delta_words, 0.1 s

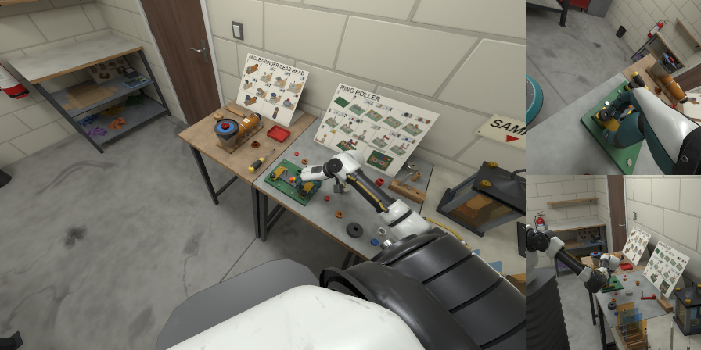R 179 649 428, 0 100 0, -95 0 32, 30, tips 15 24 125, 24 72 125, 6 65 123, -10 41 66, -21 39 59. Base. Head -22 52. Camera 701, 0 79 61, 100 0 0

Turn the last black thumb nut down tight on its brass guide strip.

R left 15 near 30 tipaway 0 close 1t500500500i498495500m500504502l499500500 B500500500
